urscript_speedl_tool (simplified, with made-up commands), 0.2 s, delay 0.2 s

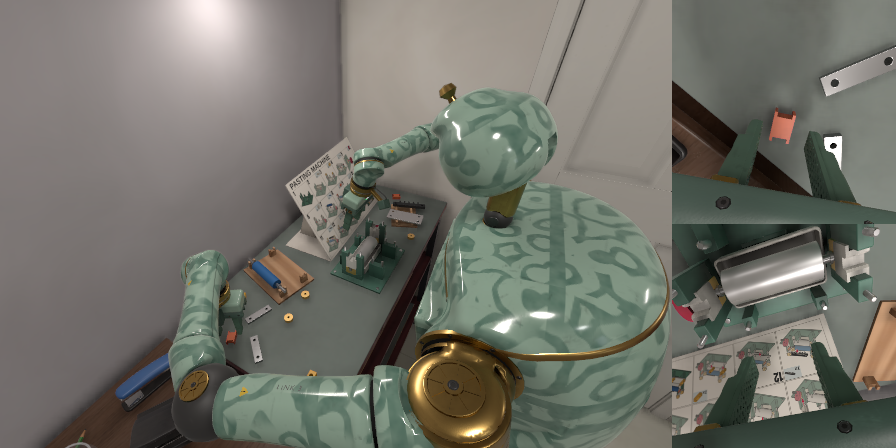R 30 571 761, -20 97 14, -55 0 -84, 51. L -289 673 458, 0 100 0, 100 0 5, 41. Base. Camera 1514, -2 61 79, 100 3 0

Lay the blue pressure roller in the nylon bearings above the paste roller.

right: speedl(in_tool([-0.101, 0.214, 0.048, 0.03, 0.20, 0.18]), a=5)
right: rq_move(138)
left: speedl(in_tool([0.000, 0.000, 0.000, 0.00, 0.00, 0.00]), a=5)
left: rq_move(161)
set_base([0.000, 0.000, 0.00])
